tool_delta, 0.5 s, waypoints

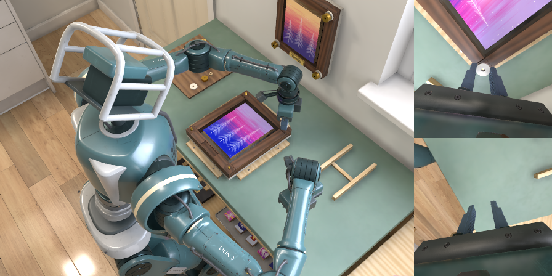R 171 1139 567, 0 100 1, 86 0 51, 33. L 175 1184 913, -1 100 -1, 23 2 97, 27. Base. Camera 1261, -6 81 59, 100 7 0

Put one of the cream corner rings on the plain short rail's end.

R500500500 L497502506500500500491 B500500500
